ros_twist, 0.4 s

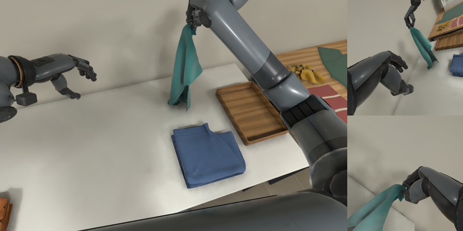R 721 -180 1278, 29 7 -95, 93 22 30, 0, tips 18 44 121, 25 62 126, 6 57 124, -13 51 121. L 503 192 1252, 20 -16 -97, -78 58 -25, 50, tips 17 -13 123, 27 -80 125, 6 -80 125, -16 -80 121. Base. Head -9 56. Camera 121 -13 1610, 55 -9 -83, -16 -99 0

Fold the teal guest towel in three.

right_twist: {linear: {x: 0.003, y: 0.005, z: -0.001}, angular: {x: 0.00, y: 0.00, z: 0.00}}
right_gripper: {position: 0.000}
right_thumb: {thumb_x: 0.000, thumb_y: 0.000, thumb_z: 0.000}
right_index: {index_x: 0.000, index_y: 0.000, index_z: 0.000}
right_middle: {middle_x: 0.000, middle_y: 0.000, middle_z: 0.000}
right_ring: {ring_x: 0.000, ring_y: 0.000, ring_z: 0.000}
left_twist: {linear: {x: -0.002, y: 0.002, z: 0.000}, angular: {x: 0.00, y: 0.00, z: 0.00}}
left_gripper: {position: 0.050}
left_thumb: {thumb_x: 0.000, thumb_y: 0.000, thumb_z: 0.000}
left_index: {index_x: 0.000, index_y: 0.000, index_z: 0.000}
left_middle: {middle_x: 0.000, middle_y: 0.000, middle_z: 0.000}
left_ring: {ring_x: 0.000, ring_y: 0.000, ring_z: 0.000}
cmd_vel: {linear: {x: 0.000, y: 0.000}, angular: {z: 0.446}}
head: {pan: 0.00, tilt: 0.00}
